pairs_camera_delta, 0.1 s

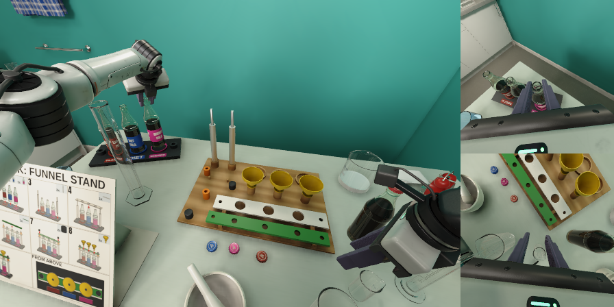R 250 206 390, -15 63 76, 81 -36 46, 42. L -319 -198 724, -40 20 89, 83 -35 45, 27. Base. Head 12 38. Camera 524, 0 -79 -62

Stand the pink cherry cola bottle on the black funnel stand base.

R: position x=+0 y=+0 z=+0 | L: position x=+0 y=+1 z=+1 rotation rx=+0.1 ry=+0.0 rz=+0.1 grip=-10 | base forward=+0 left=+0 turn_left=+0.0
